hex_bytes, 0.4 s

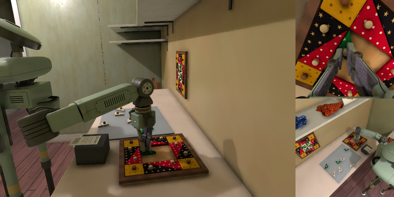R -28 386 719, 0 100 0, 77 0 64, 8. Base. Camera 426, -1 25 97, 100 4 0

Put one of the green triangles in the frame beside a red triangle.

80B7F8805800800800ED9800800800
